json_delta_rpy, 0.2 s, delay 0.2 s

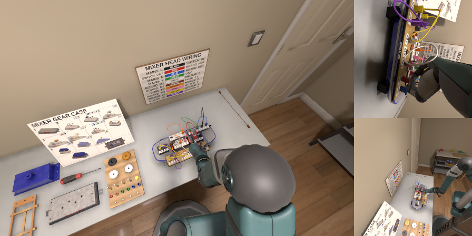R 121 501 116, 58 51 -63, -67 74 -2, 0, tips 18 41 107, 19 52 108, 7 45 63. Base. Head 82 58. Camera -50 242 854, 7 52 -85, 99 -14 0

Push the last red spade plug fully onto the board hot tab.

{"arm": {"position": {"x": -0.2, "y": 0.1, "z": -1.5}}}
